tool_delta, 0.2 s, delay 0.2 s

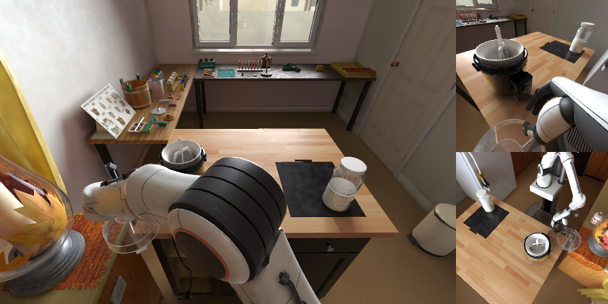R -273 640 483, -34 88 34, 89 18 42, 28, tips 21 42 176, 34 91 178, 8 91 177, -14 57 93, -30 56 84. Base. Head 0 38. Camera 1663, 0 61 79, 100 0 0

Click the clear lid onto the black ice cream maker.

R498503522500500500501t500500500i500500500m500500500r500500500l500500500
